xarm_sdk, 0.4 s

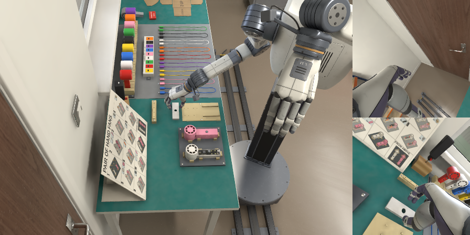R 150 -507 49, 1 -2 -100, 43 -90 2, 40, tips 15 19 124, 24 74 125, 6 75 125, -10 40 66, -22 39 60. L 597 -68 773, 0 0 -100, -100 0 0, 96, tips 15 12 123, 21 -106 124, 4 -106 125, -13 -107 122, -28 -104 102. Base. Camera 1110 -102 1342, -55 -23 -80, -41 91 2
right.set_servo_cartesian([150.4, -506.9, 48.7, 178.7, 0.1, 25.8])
right.set_gripper_position(355)
right.move_thumb(14.9, 19.4, 124.5)
right.move_index(23.5, 74.4, 125.4)
right.move_middle(6.3, 74.6, 125.4)
right.move_ring(-9.7, 40.2, 66.2)
right.move_little(-21.6, 38.8, 59.9)
left.set_servo_cartesian([597.2, -67.6, 773.3, -180.0, 0.0, -90.0])
left.set_gripper_position(850)
left.move_thumb(15.0, 12.0, 123.1)
left.move_index(21.1, -105.7, 124.2)
left.move_middle(4.0, -106.2, 125.3)
left.move_ring(-12.6, -106.9, 121.5)
left.move_little(-28.2, -104.4, 102.2)
base.move(0.0, 0.0, 0.0)

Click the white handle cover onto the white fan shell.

right.set_servo_cartesian([150.9, -506.6, 17.0, 178.7, 0.0, 25.8])
right.set_gripper_position(356)
right.move_thumb(14.9, 19.2, 124.8)
right.move_index(23.7, 73.9, 124.6)
right.move_middle(6.3, 74.8, 125.5)
right.move_ring(-9.8, 40.2, 66.5)
right.move_little(-21.4, 38.8, 59.9)
left.set_servo_cartesian([597.0, -68.2, 773.5, -180.0, 0.0, -90.0])
base.move(-0.1, -0.1, 0.0)
